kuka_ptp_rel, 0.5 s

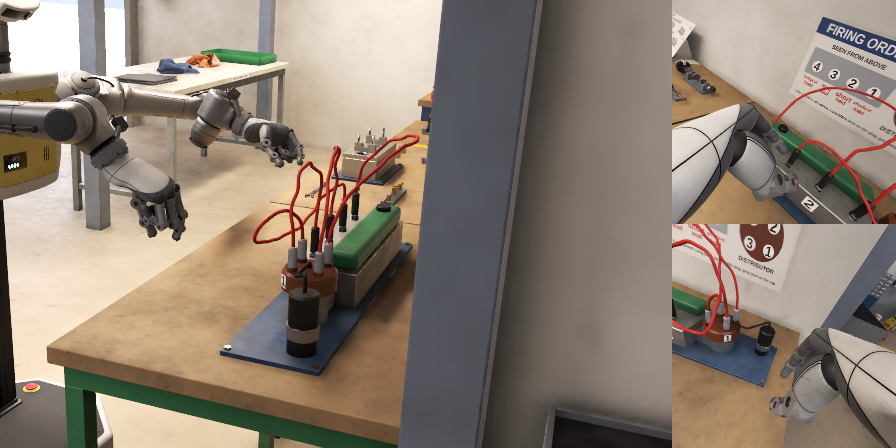R joints 88 80 -83 84 -81 47 -149, 710 -336 223, 4 25 -97, 100 -5 3, 17, tips 15 27 134, 17 74 135, 7 47 80, -11 43 71. L joints 56 65 -56 127 20 -76 149, 706 215 236, 65 -53 -55, -63 -77 0, 18, tips 15 -26 134, 16 -75 135, 7 -47 80, -11 -43 71. Torso joints 641. Base. Camera 1415 -1452 673, -31 90 -31, 94 35 6

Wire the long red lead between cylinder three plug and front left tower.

R: PTP_REL {A1 0.10, A2 -0.07, A3 0.04, A4 -0.19, A5 0.13, A6 0.18, A7 -0.14}
R: GRIP(18.0)
L: PTP_REL {A1 -3.45, A2 8.41, A3 3.17, A4 1.54, A5 3.71, A6 5.15, A7 -0.95}
L: GRIP(17.8)
SET_torso({t1 -1.7})
